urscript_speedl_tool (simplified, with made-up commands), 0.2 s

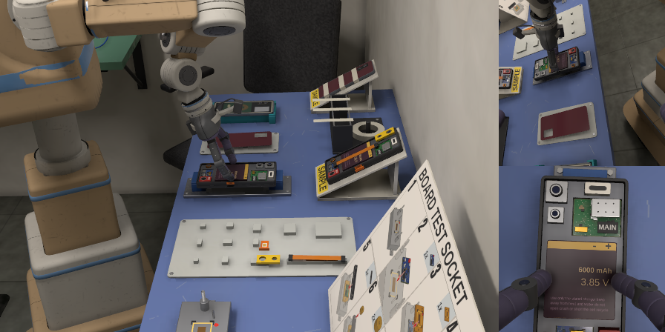R -87 743 1246, 35 94 -1, -6 1 -100, 50, tips 0 -34 146, 0 33 147. L -236 499 1537, 17 67 -73, -93 35 11, 126, tips 0 75 146, 0 -74 147. Base. Camera 800, -3 51 86, 100 6 0

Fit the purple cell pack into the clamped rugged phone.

right: speedl(in_tool([0.000, 0.000, 0.000, 0.00, 0.00, 0.00]), a=5)
right: rq_move(145)
right: set_thumb([0.000, 0.000, 0.000])
right: set_index([0.000, 0.000, 0.000])
left: speedl(in_tool([0.000, 0.000, 0.000, 0.00, 0.00, 0.00]), a=5)
left: rq_move(0)
left: set_thumb([0.000, 0.000, 0.000])
left: set_index([0.000, 0.000, 0.000])
set_base([0.000, 0.000, 0.00])
